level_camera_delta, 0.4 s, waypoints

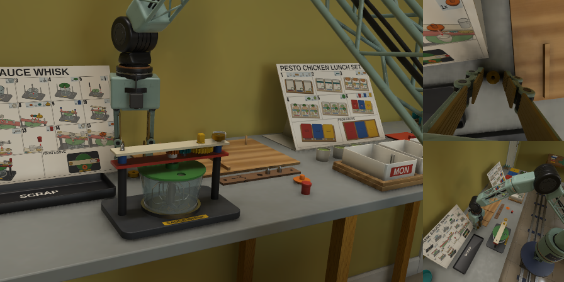R -179 415 1150, 0 100 0, 97 0 24, 45. Base. Camera 1303, 2 28 96, 100 -6 0

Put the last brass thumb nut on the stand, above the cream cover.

R500500500500500501459 B500500500
